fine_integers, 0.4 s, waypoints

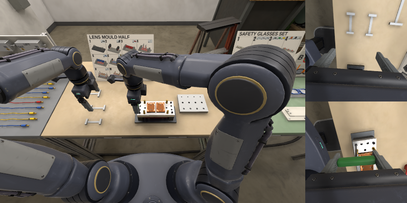R 368 70 179, 0 -1 -100, 100 -5 0, 83. L 387 279 188, 0 0 -100, 100 0 0, 106. Base. Head 0 55. Camera 44 1 657, 57 0 -82, 0 -100 0
36808,7011,17948,22707,21698,-113,8306,38730,27869,18773,-22176,-22222,58,10593,0,0,0,-5,9606

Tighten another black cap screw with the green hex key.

36802,6988,18412,20458,23913,-21,6960,38713,27855,18779,-22173,-22218,43,10593,5,2,0,-4,9603
